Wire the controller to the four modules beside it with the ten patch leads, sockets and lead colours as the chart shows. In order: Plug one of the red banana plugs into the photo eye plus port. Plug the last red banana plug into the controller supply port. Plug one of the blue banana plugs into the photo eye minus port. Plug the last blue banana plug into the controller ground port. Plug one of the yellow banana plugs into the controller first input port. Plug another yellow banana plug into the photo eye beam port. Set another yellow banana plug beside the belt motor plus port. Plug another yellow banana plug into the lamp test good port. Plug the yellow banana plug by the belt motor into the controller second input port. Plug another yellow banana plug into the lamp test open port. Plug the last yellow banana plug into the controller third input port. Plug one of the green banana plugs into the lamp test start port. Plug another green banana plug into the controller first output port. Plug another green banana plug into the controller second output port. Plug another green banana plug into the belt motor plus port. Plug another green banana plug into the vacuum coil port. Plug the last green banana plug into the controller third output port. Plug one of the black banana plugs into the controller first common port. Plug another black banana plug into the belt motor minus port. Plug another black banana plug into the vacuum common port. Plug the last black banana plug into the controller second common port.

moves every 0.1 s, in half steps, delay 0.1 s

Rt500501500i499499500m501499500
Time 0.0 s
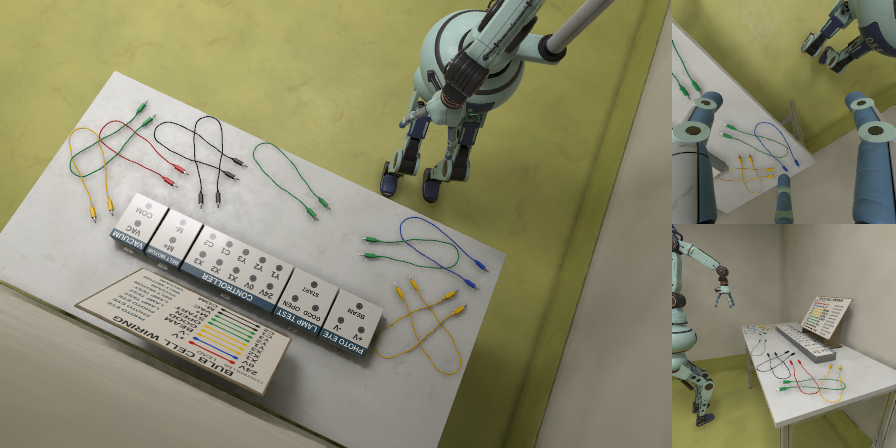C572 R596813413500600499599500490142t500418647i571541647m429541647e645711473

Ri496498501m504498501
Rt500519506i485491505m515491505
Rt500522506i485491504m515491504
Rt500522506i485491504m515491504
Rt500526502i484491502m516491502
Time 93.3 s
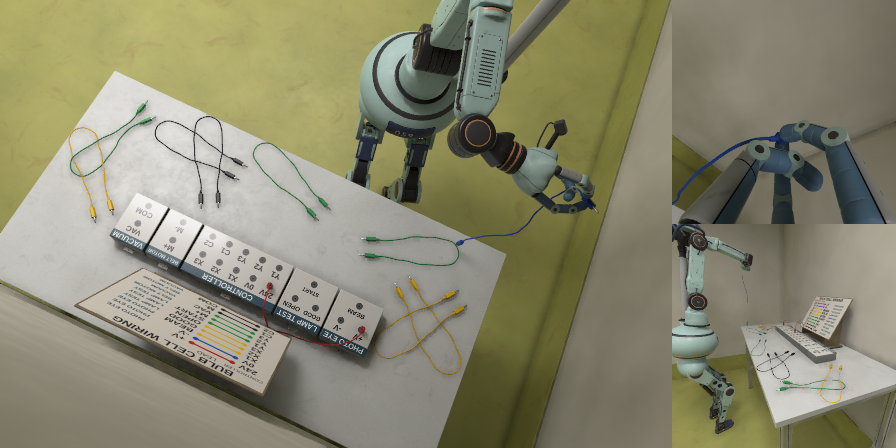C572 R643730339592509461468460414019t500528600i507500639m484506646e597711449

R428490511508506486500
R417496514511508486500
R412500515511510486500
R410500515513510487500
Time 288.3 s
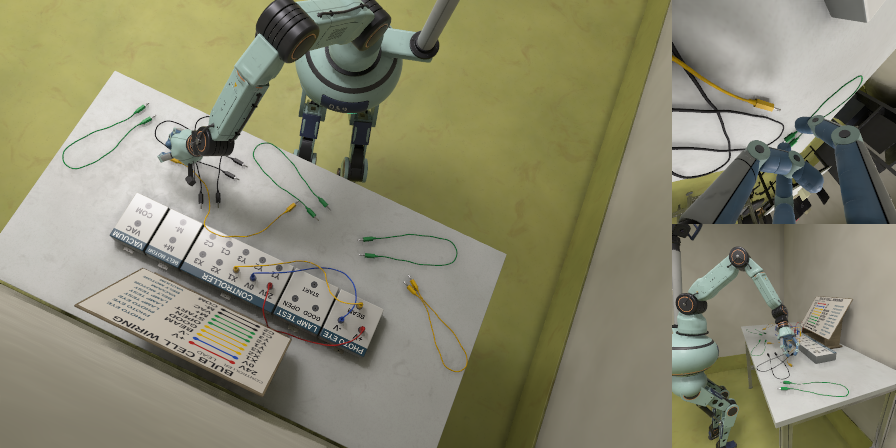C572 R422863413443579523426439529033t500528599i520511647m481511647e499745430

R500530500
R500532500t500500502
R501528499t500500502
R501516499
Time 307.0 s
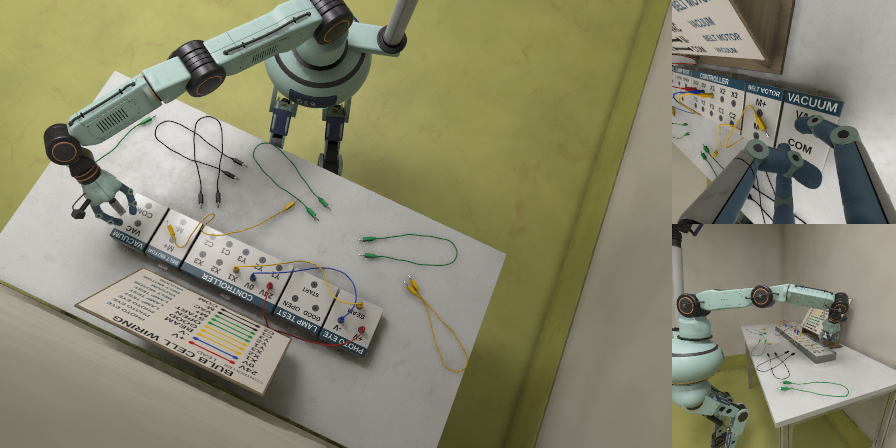C572 R399848359539582459444557560033t500528602i520511647m480511646e448792434

B499463500
B499463500
B499464500
B499465500
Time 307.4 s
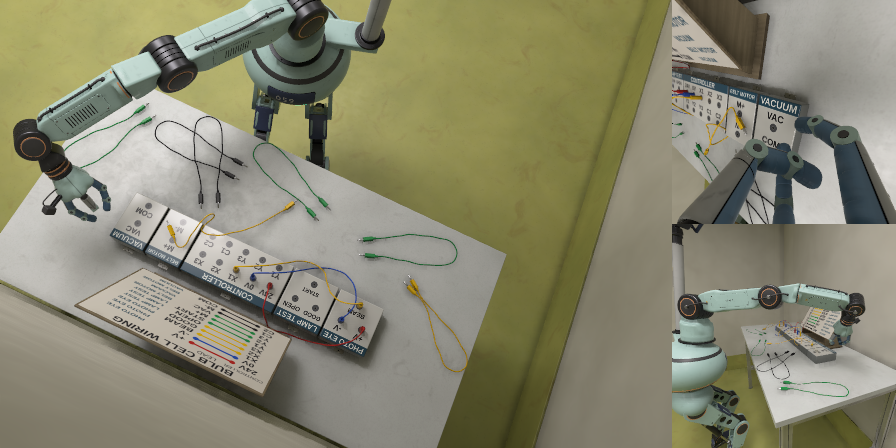C572 R383848361540582459444557560033t500528602i520511647m480511646e431792436

B499466500
B499469500
B499472500
B499475500
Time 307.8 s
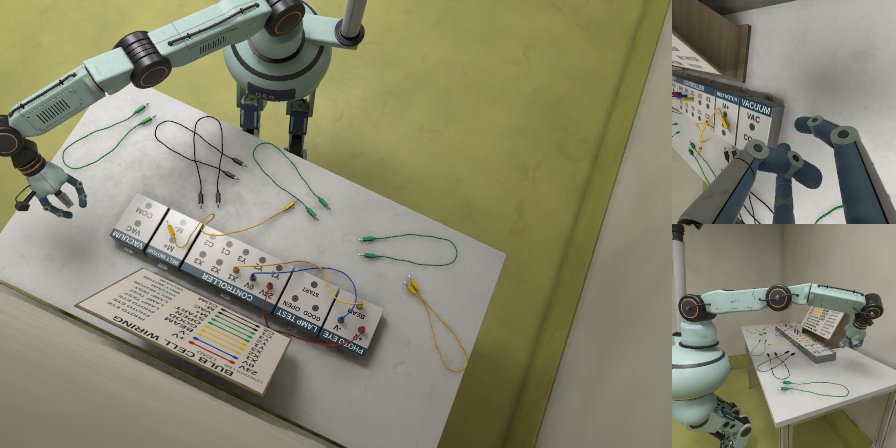C572 R367848363540582459444557560033t500528602i520511647m480511646e414792438

B500479500
B500482500
B500486500
B499490500
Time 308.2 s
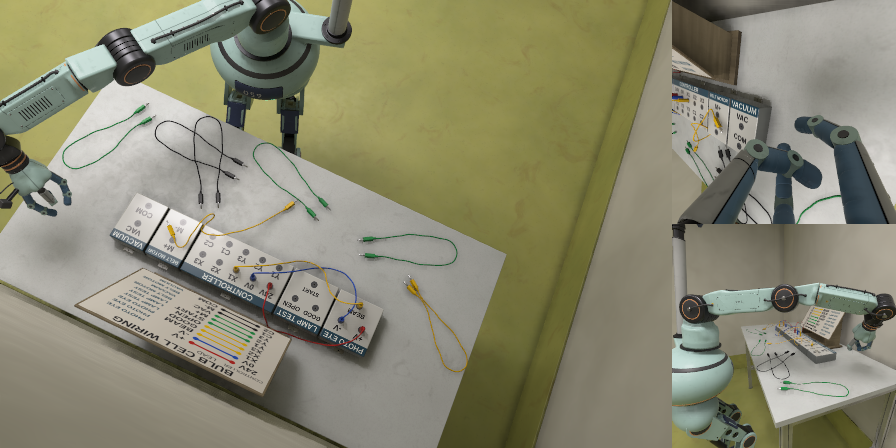C572 R360848364540582459444557560033t500528602i520511647m480511646e407792439

hold
hold
hold
hold
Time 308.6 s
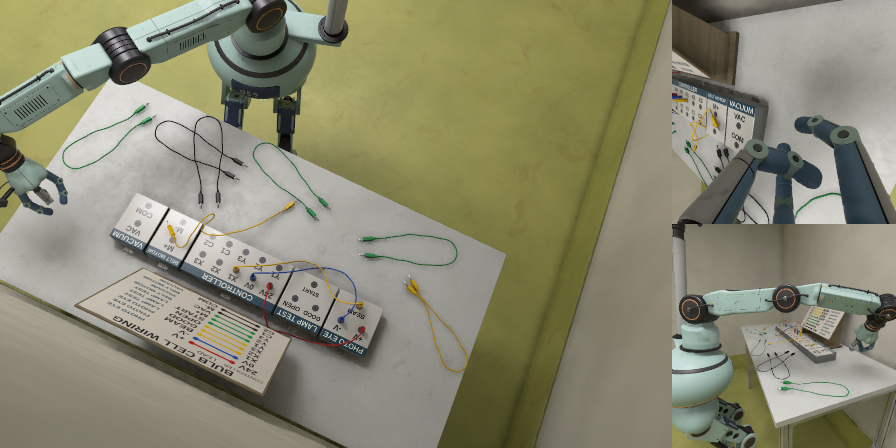C572 R358848365540582459444557560033t500528602i520511647m480511646e404792440

hold
hold
hold
R521502501496486507500
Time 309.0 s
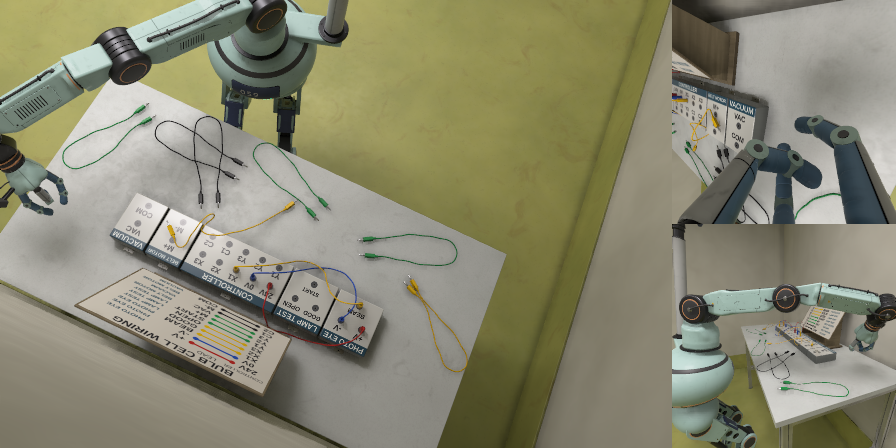C572 R358848364540582459444557560033t500528602i520511647m480511646e405792440

R544504504493470513500
R554502505492466514500
R552502504492466514500
R550502504493464513500
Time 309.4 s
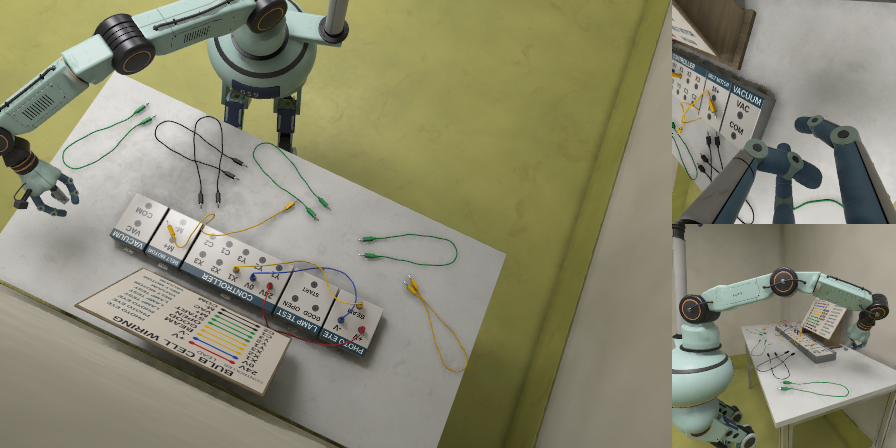C572 R367849365540584462428554544033t500528602i520511647m480511646e409777438

R547502504493464513500
R545504502493464513500
R545502502492464511500
R545504502492464511500
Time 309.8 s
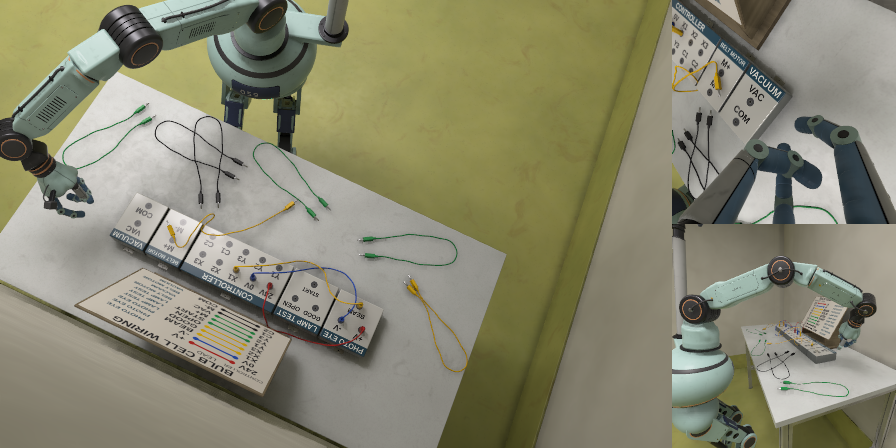C572 R377850366541586468414548519033t500528602i520511647m480511646e415768436

R544504504492466511500
R544502504490466510500
R544502504492464509500
R542504502492464509500
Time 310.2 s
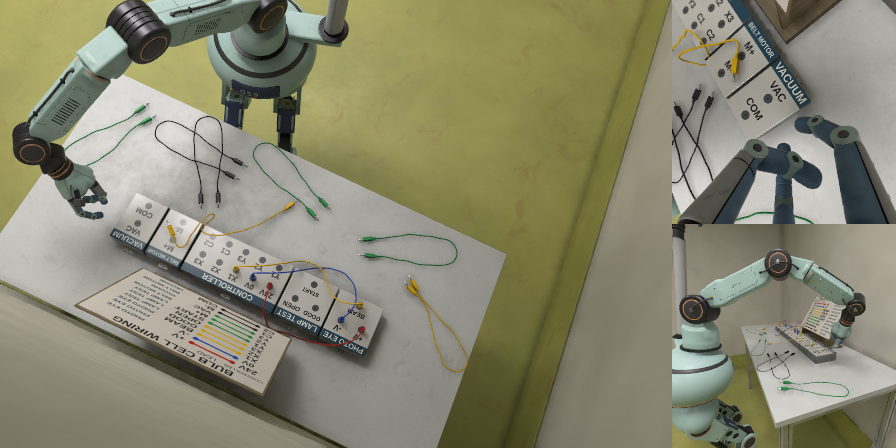C572 R387850367541587473409541492033t500528602i520511647m480511646e421761435

R541502501492464509500
R541502504492464509500
R541502504490464507500
R540504502492464506500
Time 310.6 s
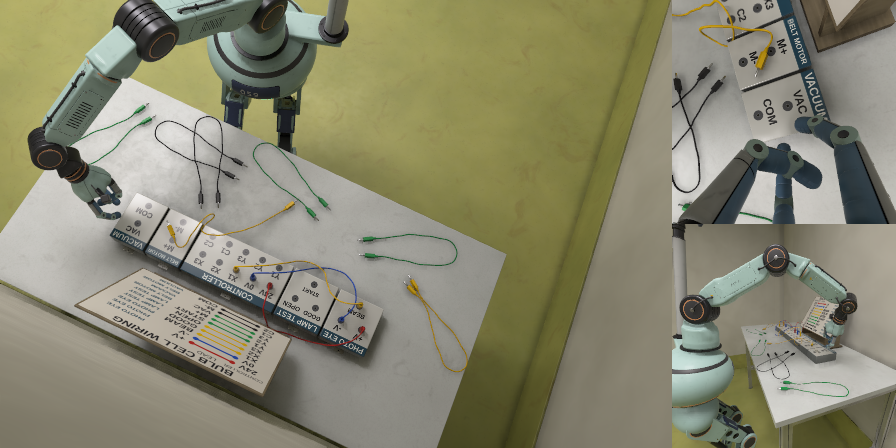C572 R397851368542588478413533464033t500528602i520511647m480511646e426756434

R538504501492464506500
R541504501492462506500
R540502502492464506500
R540502502490464504500
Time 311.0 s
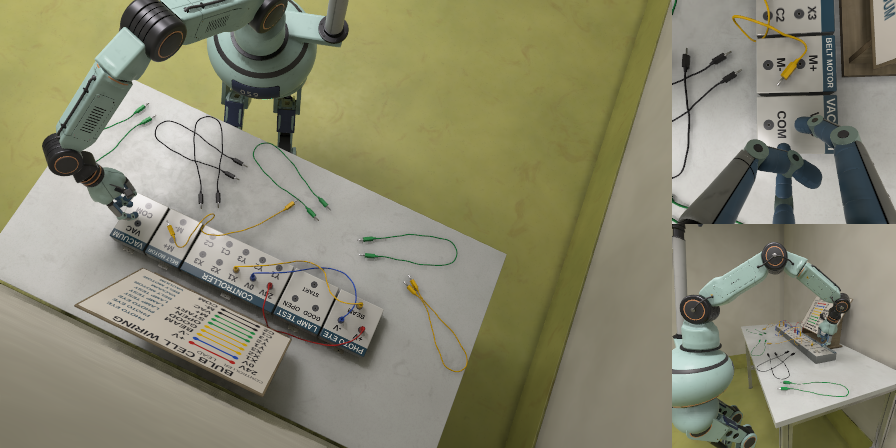C572 R405852368543589484425525439033t500528602i520511647m480511646e430753432

R540504502490462504500
R537504502490464504500
R537504502490464502500
R538502504490464502500
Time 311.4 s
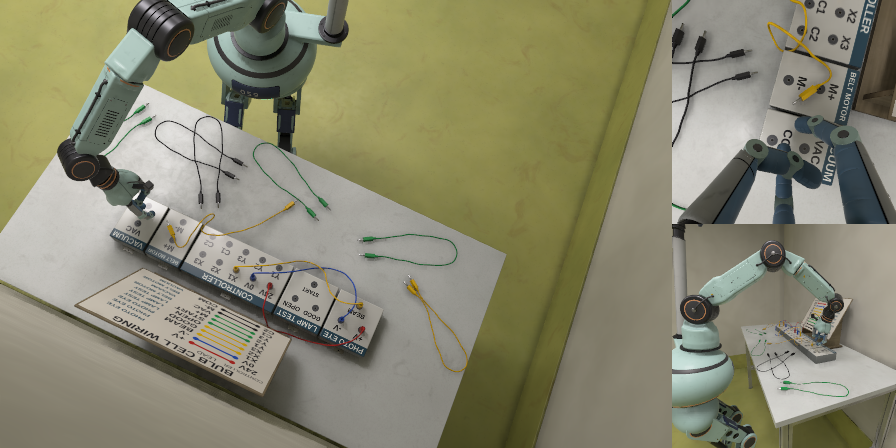C572 R414853369543590489444517419033t500528602i520511647m480511646e435751431

R540502502490464502500
R538502501490462502500
R537504502490462502500
R537504502492464500500
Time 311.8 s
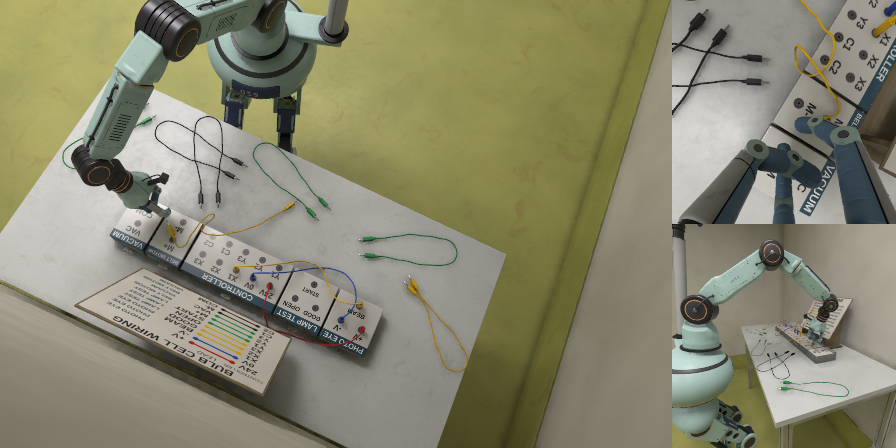C572 R423854370544590495469510405033t500528602i520511647m480511646e439749430

R538504504492464500500
R540504502490464499500
R535502501490466499500
R521502501494480500500
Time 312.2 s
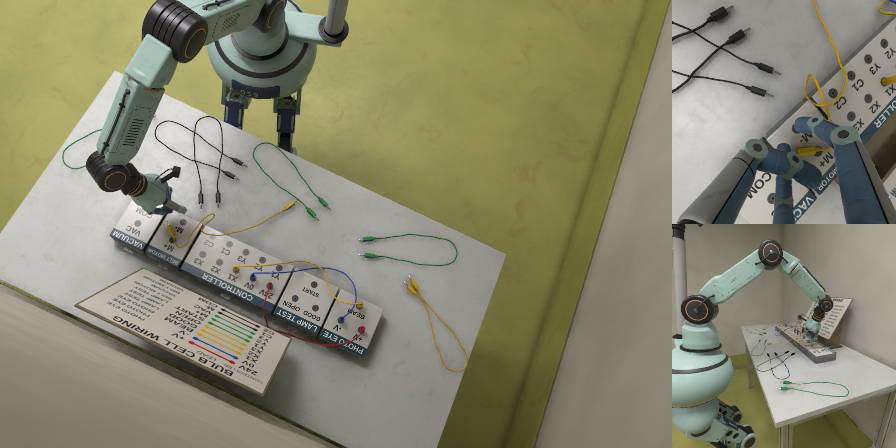C572 R431854370545589500496502400033t500528602i520511647m480511646e442748428

hold
hold
hold
R516502501496484499500
R533502501491468497500
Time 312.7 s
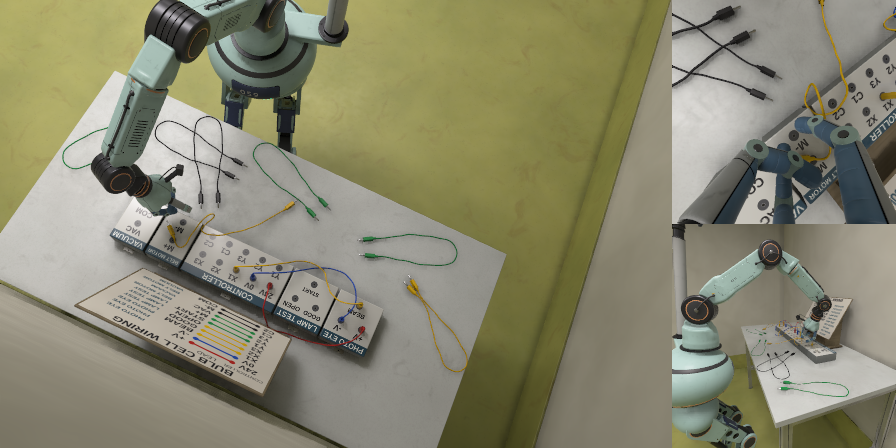C572 R433855370545590501502501400033t500528602i520511647m480511646e444748428

R538502501489464497500
R538504501489462497500
R538504504490462496500
R538504504490464496500
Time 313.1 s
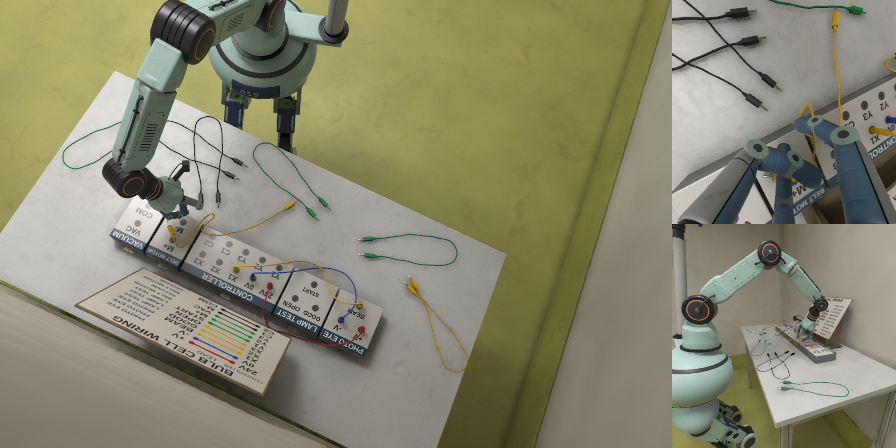C572 R440855371545589506528493404033t500528602i520511647m480511646e447747426

R537502502490466496500
R538502501489464494500
R538504501490464493500
R540504502490464493500
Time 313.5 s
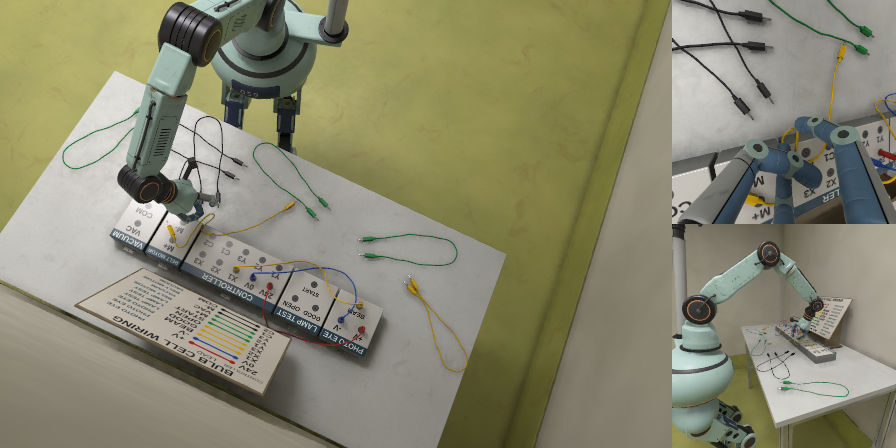C572 R449856372545588512552484416033t500528602i520511647m480511646e451747425

R540504502490464493500
R540504502490464493500
R540504502489464492500
R540504502489466492500
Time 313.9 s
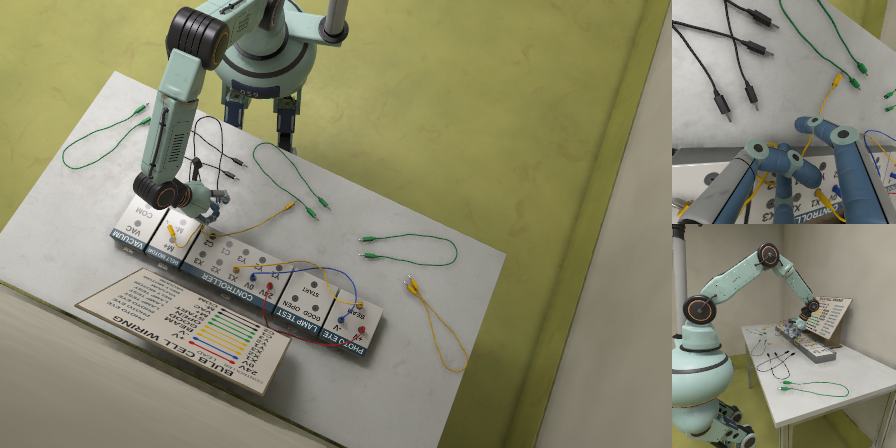C572 R458857372546587518572475436033t500528602i520511647m480511646e455747423

R540504502490466490500
R540504502490464490500
R540504502490466490500
R542504502489466489500
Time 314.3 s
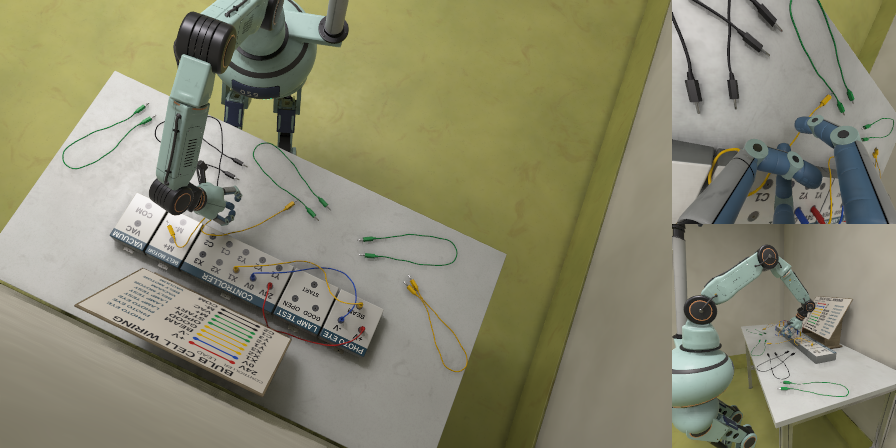C572 R468858373546586524586464463033t500528602i520511647m480511646e460748421

R542504502489466489500
R541506504489466489500
R542506502490466487500
R542506502490466487500
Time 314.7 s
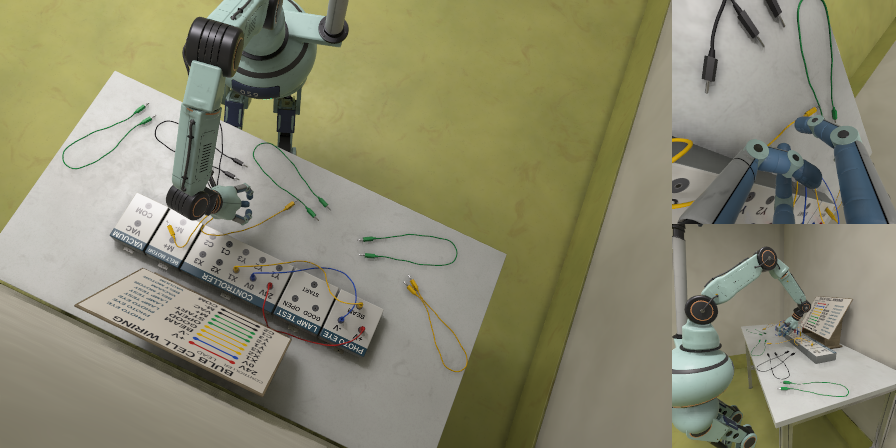C572 R476859374546584528589456486033t500528602i520511647m480511646e463749420

R544504501489466486500
R545504502489466486500
R547506504489466486500
R547506504489468486500
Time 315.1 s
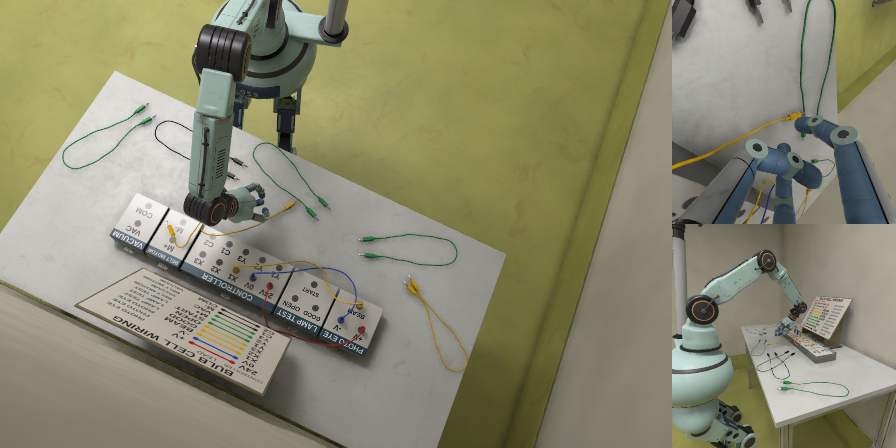C572 R486860374546582533584447513033t500528602i520511647m480511646e468751417

R547506504490468485500
R547508504490468485500
R545512502488468483500
R542516502488470483500
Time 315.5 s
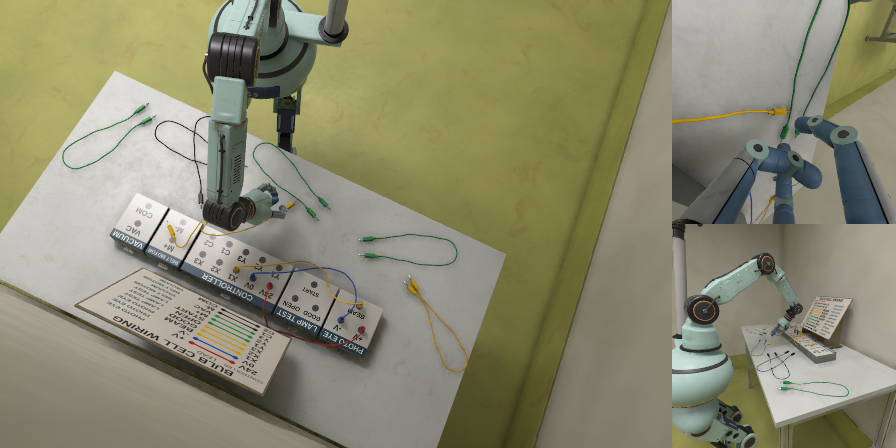C572 R496861375546580538571441538033t500528602i520511647m480511646e473753415

R527530501493480490500
R508538500497492494500
R500526500
R497510500500500500500
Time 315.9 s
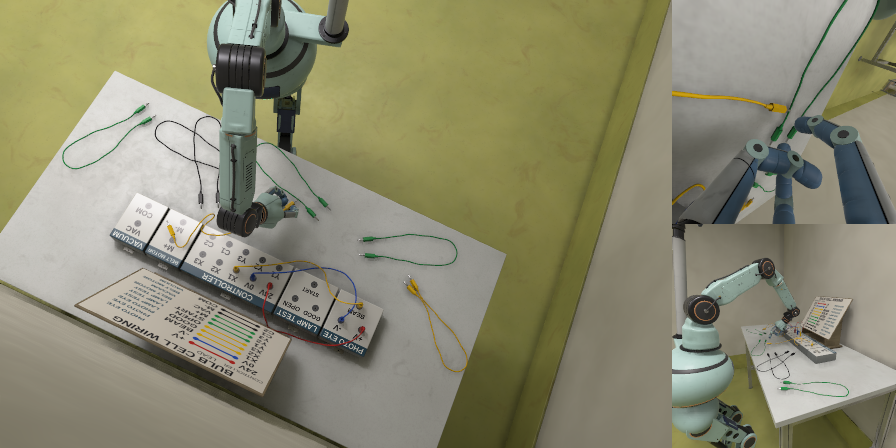C572 R502867376547578541559438552033t500528602i520511647m480511646e476758412

hold
hold
R506514511
R509530520
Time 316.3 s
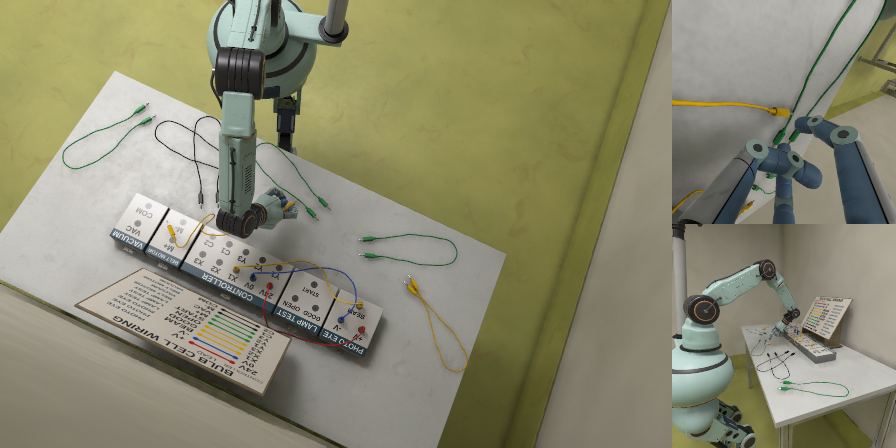C572 R502869376547578541559438552033t500528602i520511647m480511646e475759412

R507538515
R503538506
R501532501
R500522500
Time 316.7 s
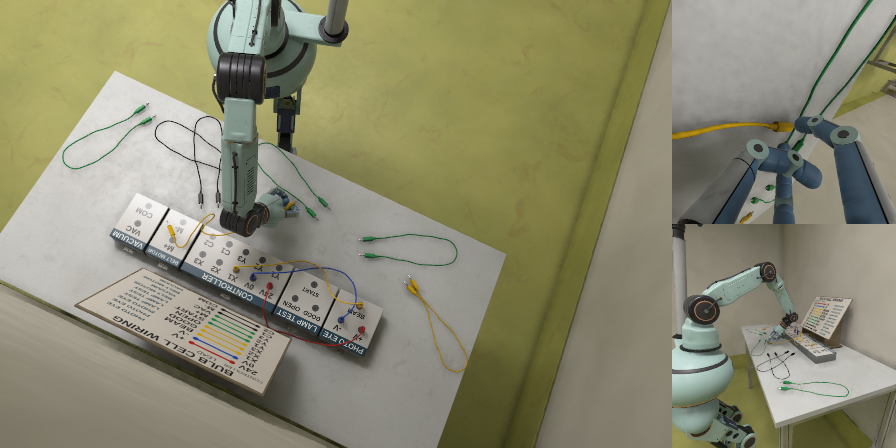C572 R503876379547578541559438551033t500528602i520511647m480511646e476762410

R500510500
hold
hold
hold
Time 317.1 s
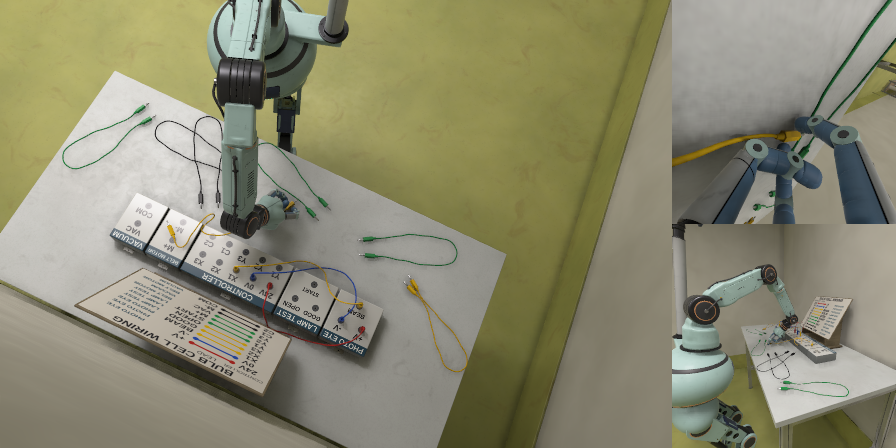C572 R503879379547578541559438551033t500528602i520511647m480511646e476764409

Ri493496500m506497501
hold
Ri492496500m507496501
R500502500i492495499m506496500
Ri492493498m506494500
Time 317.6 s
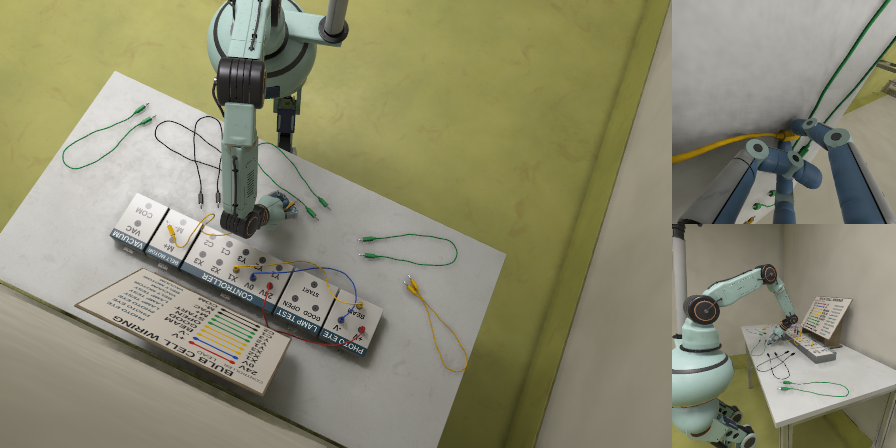C572 R503879379547578541559438551025t500528602i513509648m485510649e476764409

Ri493493497m507493498
hold
Ri496495498m505493498
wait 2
R499504501
R499502501
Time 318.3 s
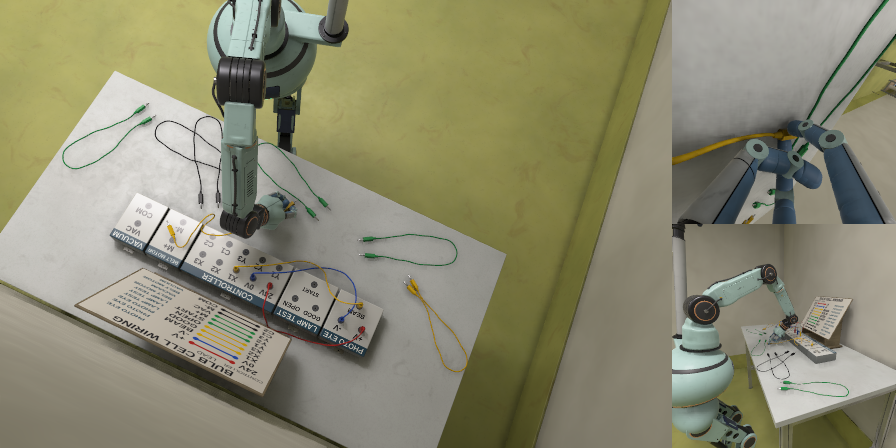C572 R504878379547578541559437551022t500528602i511507648m486509650e476764409

hold
hold
Ri493497496m505497497
Ri490495494m512493494
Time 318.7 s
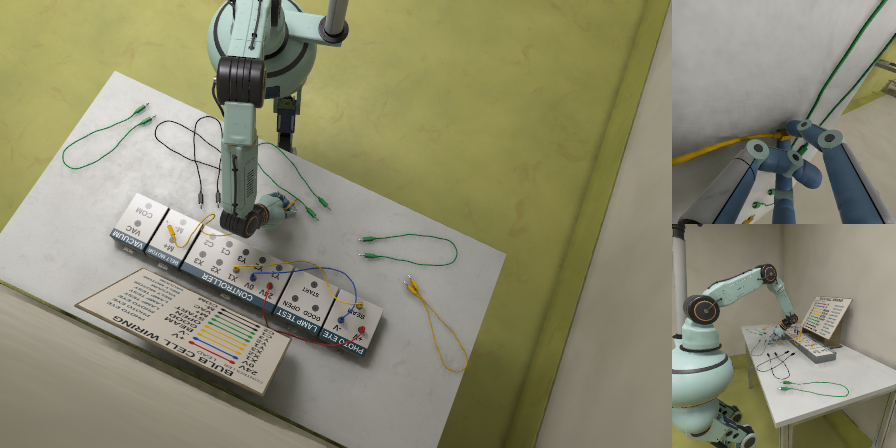C572 R503878379547578541559437551021t500528602i510505648m486508650e476763409

hold
Ri492496495
Ri492497496m511494495
hold
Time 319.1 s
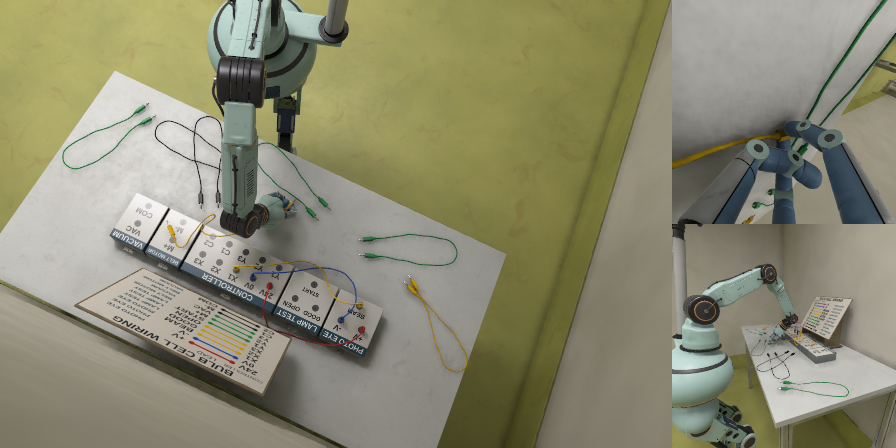C572 R503878379547578541559437551020t500528602i509504647m487507649e476763409

Rt500500498
hold
Rt500500498m510493495
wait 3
R499490499
R499474499
R500458500t500500502
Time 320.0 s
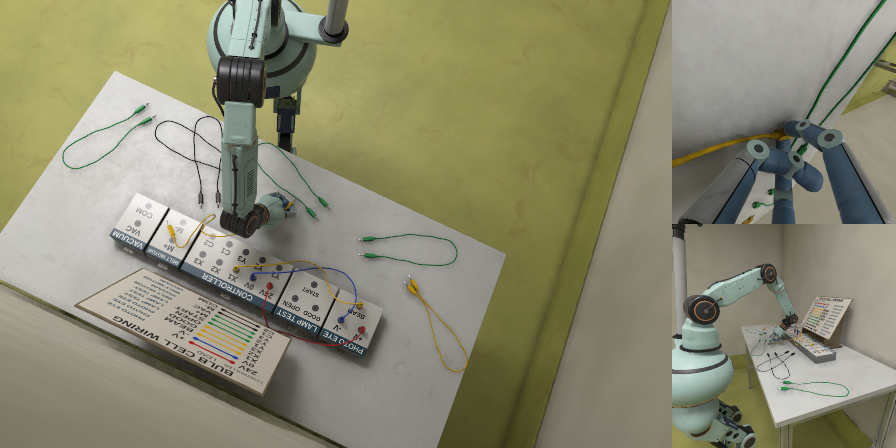C572 R503876379547578541559438551015t500528600i507503646m490503648e476761410

R500450500t500500499m506497497
R500448500t500499498i496499498
R500454500t500499498m505498497
R500474500
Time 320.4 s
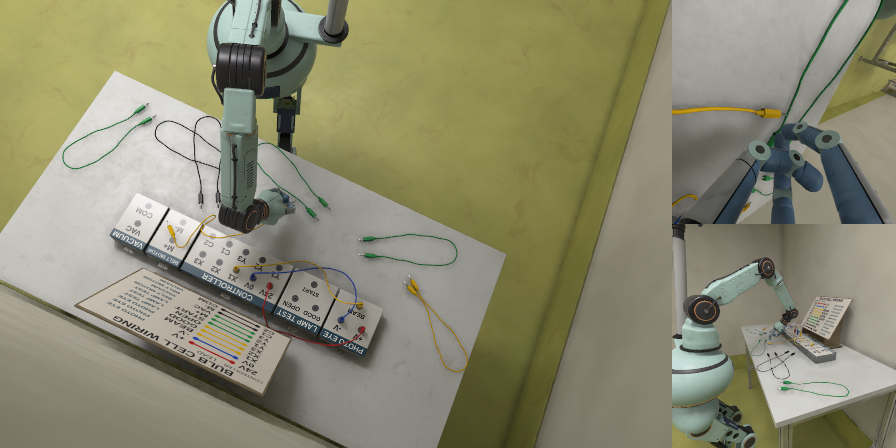C572 R503866379547578541559438552011t500527599i505501644m493501646e476754414

R500492500t500500501
hold
Rt500501502
Ri507506502m495506500
Rt500501502i506505500
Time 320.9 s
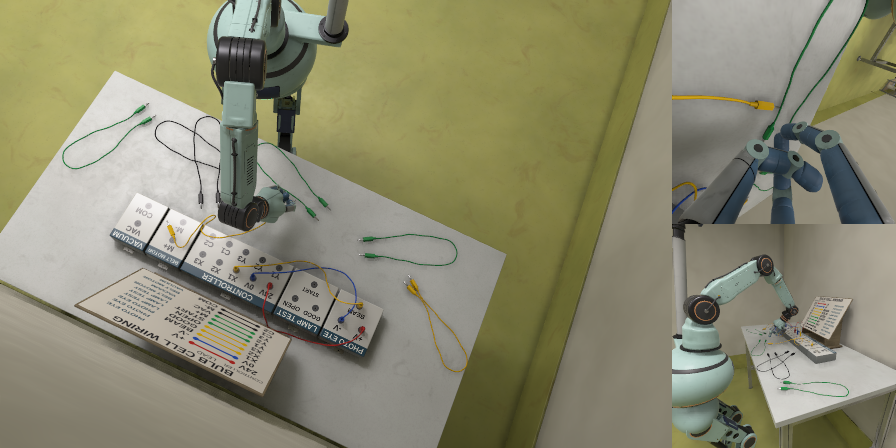C572 R503864379547578541559438552011t500528600i505501644m493501646e476754415

Rt500500501i506505500m495506500
Rt500499498i508505501m493505501
Ri509506502m492505501
Rm493504501
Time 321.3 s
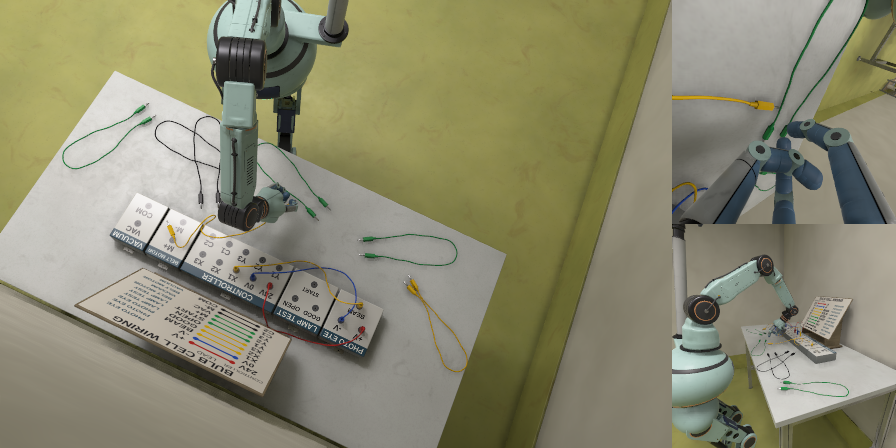C572 R503864379547578541559438552022t500528601i512507645m487507646e476754415

hold
hold
Rt500500501
Rt500501501
Rt500501502
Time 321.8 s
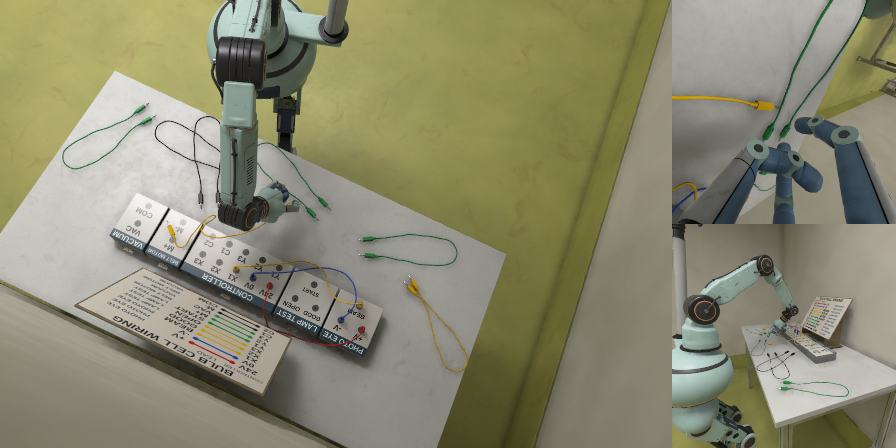C572 R503864379547578541559438552033t500529602i519512647m480511647e476754414

Rt500501502
hold
R500502500t500500501
R500514500
R500526500
R500528500
R500522500
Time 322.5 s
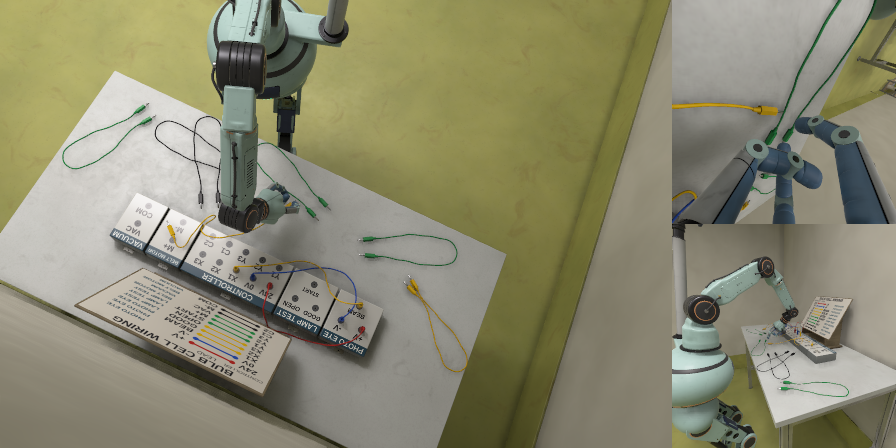C572 R503867379547578541559438551033t500528602i519512647m480511647e476756413

R500514500
hold
hold
hold
R499522499500494500500
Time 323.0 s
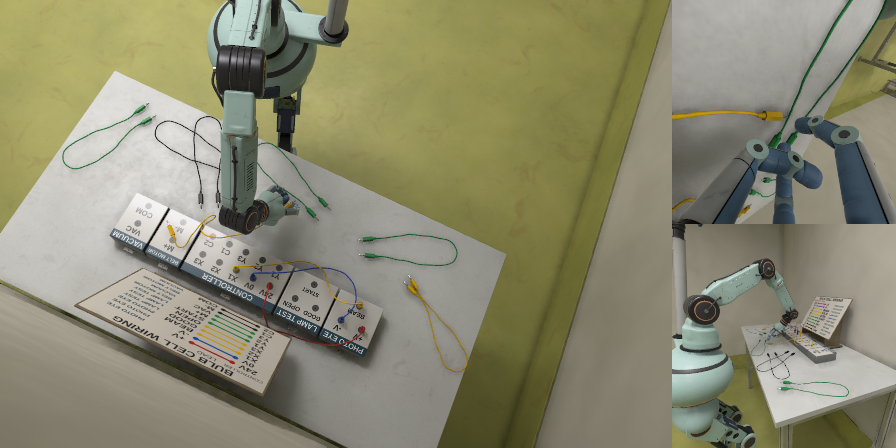C572 R503870379547578541559438552033t500528602i519512647m480511647e476758412

R497544494500488500500
R497544494
R499532496
R499518499
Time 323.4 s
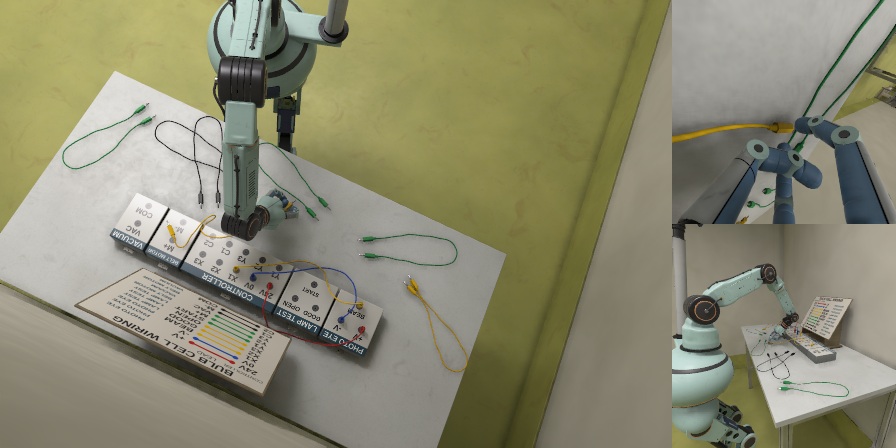C572 R503877378545578544556438554033t500528602i519512647m480511647e476765408

hold
hold
hold
R500500500500498500500i494496501m506497501
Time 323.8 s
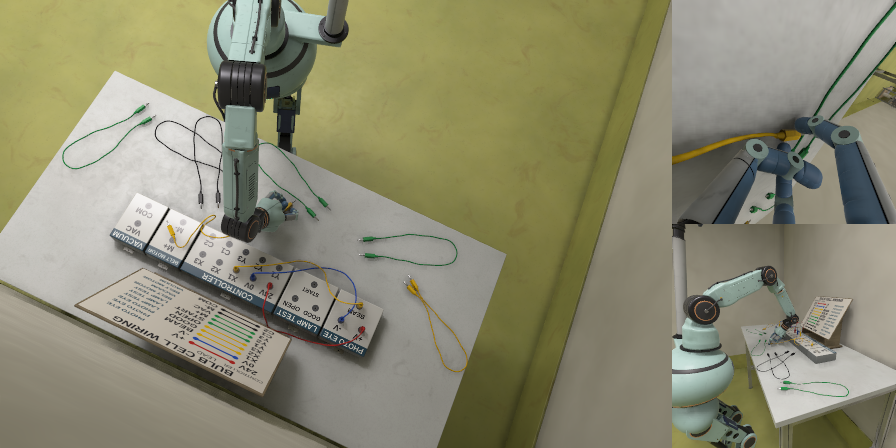C572 R503879378545578544556438555033t500528602i519512647m480511647e476765408

Rm507496501
Ri493496500m507496500
Ri491495498m508494499
R500502500i491494497m508493497
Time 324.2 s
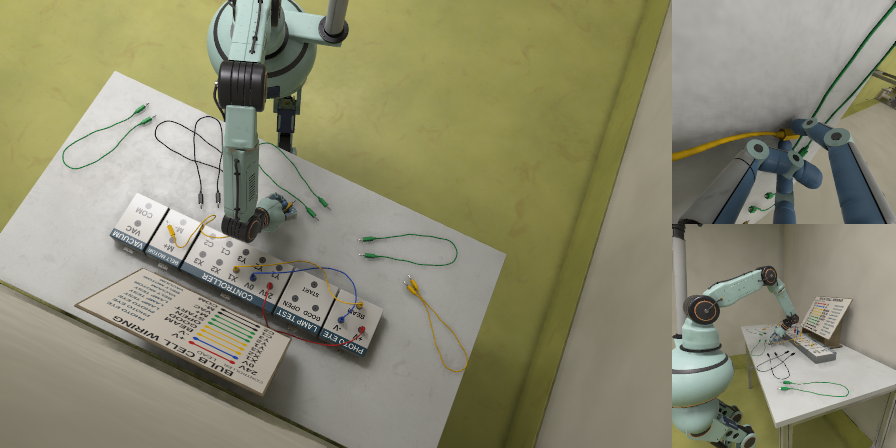C572 R503879378544578544556438555026t500528602i514509648m485510648e476765408

Ri491493497
Ri491492495
Ri490491495
Ri491492495
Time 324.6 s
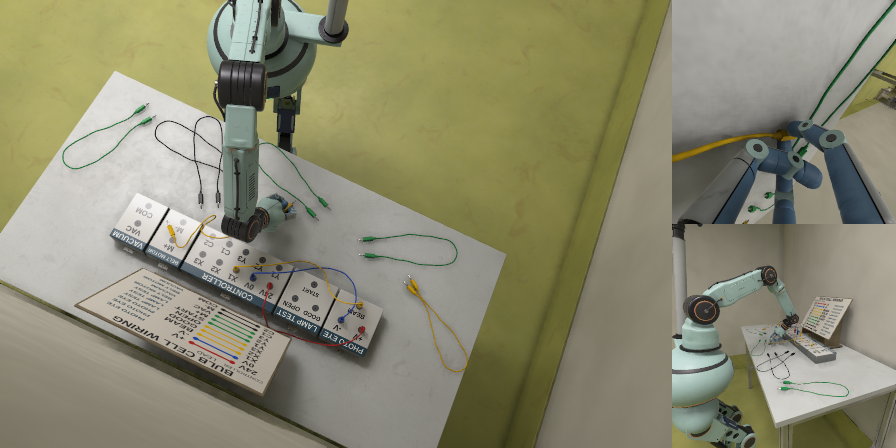C572 R503878378544578544555437555021t500528602i510506647m487508648e476765408

hold
Ri492493496
Rm507495497
hold
R500502497
R500500497t500500498
Rm507497497
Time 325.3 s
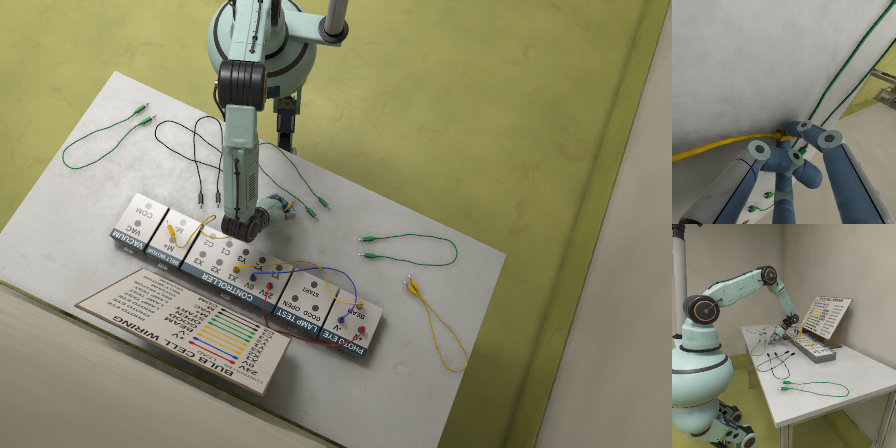C572 R503878378544578544555437555020t500528602i510505648m486507648e476765408

Ri493496496
hold
Rt500500501
Ri488493493m511495497
Rt500500502i486494492m513495494
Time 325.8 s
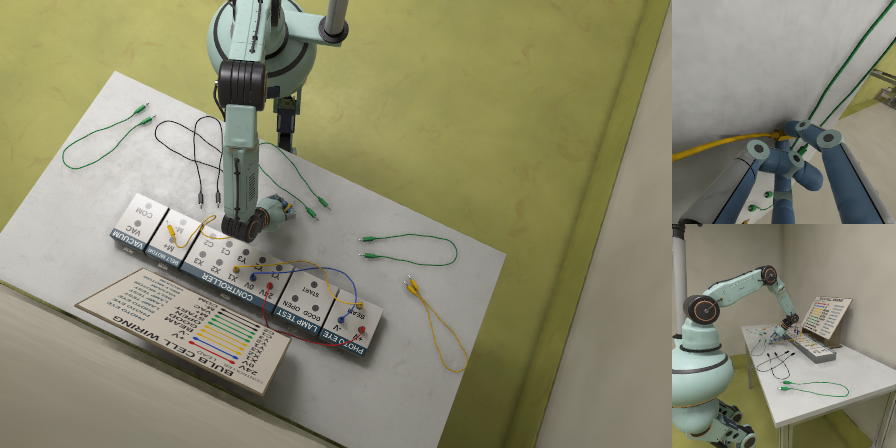C572 R503878378544578544556437555020t500528601i509504647m486506648e476765408

Rt500500501i485495492
Rt500499498i484497492
Rt500499497i483499491
Ri482501491
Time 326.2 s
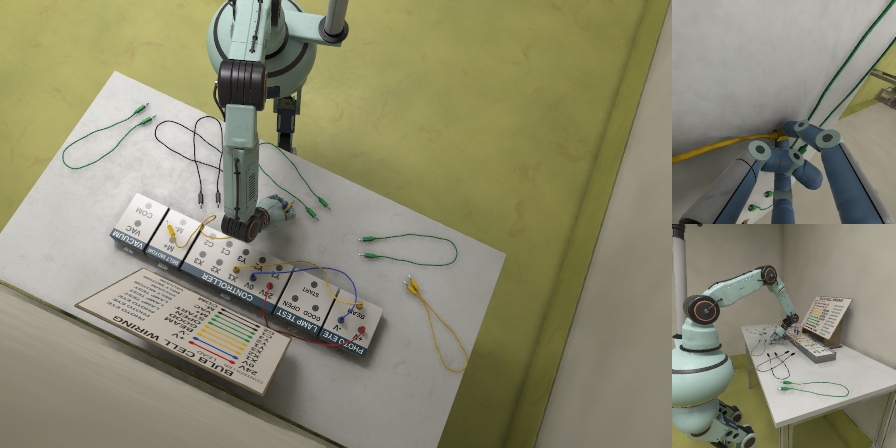C572 R503878378544578544555437555018t500528601i508502647m487505648e476765408

Ri482502491
hold
hold
hold
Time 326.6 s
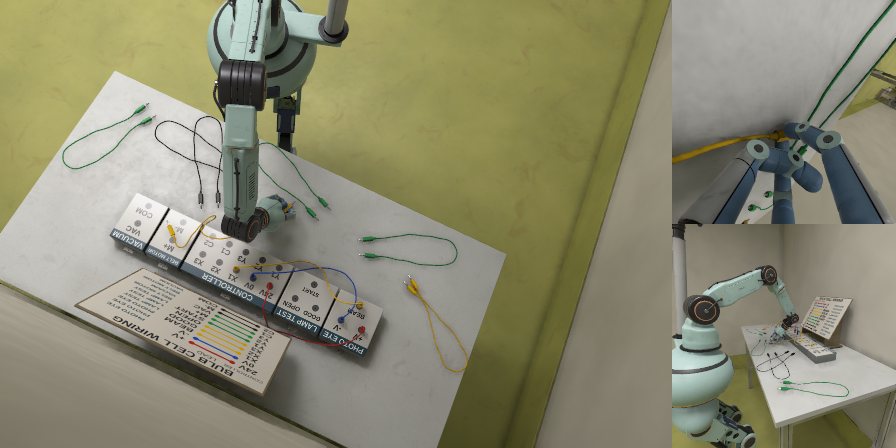C572 R503878378544578544555438555018t500527599i507505646m485506649e476765408

hold
R500488500
R500472500
R500460500
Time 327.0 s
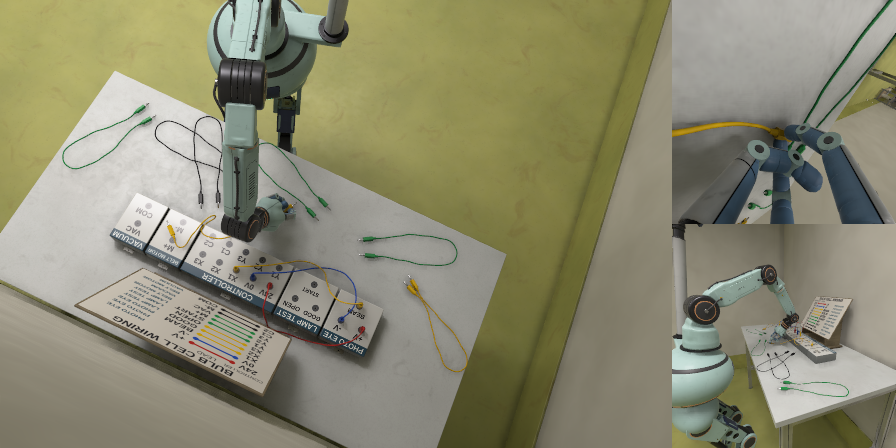C572 R503876377544578544556438555014t500527600i500507644m489503647e476764409

R500452500t500500499i505495501
R500450500500500500500
R500452500
R500472500t500500501
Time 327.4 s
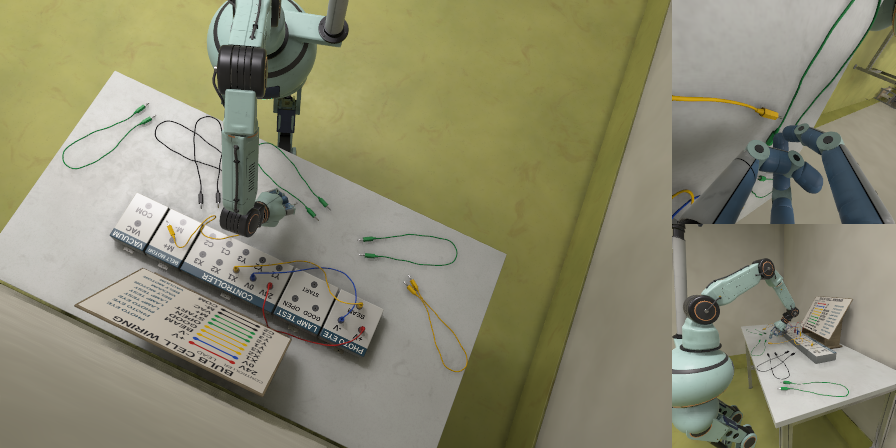C572 R503866378544578543556438555011t500527599i505504645m493500645e477757412

R500492500
Rt500501502i497499499
hold
Rt500501502i507505501m493507502
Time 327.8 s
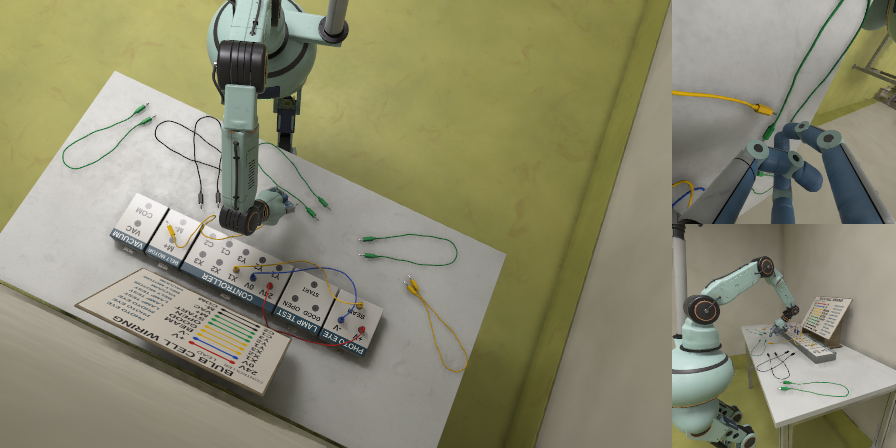C572 R503863378544578544556438555011t500528600i507503646m495500644e477755414

Rt500500501i506504500m495506500
Rt500499498i506504499m494505500
Ri508505500m492505501
Ri507504501m491506502
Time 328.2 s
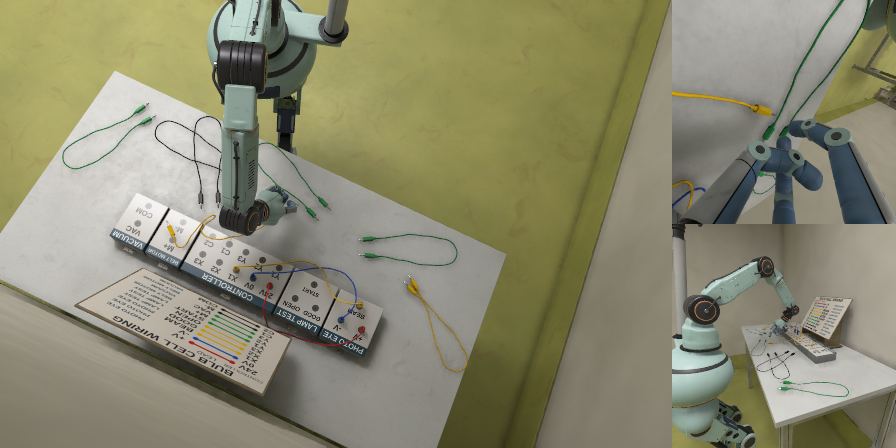C572 R503863378544578544556438555021t500528600i513507645m490506644e477755413

Rm492505502
hold
Rt500500501
hold
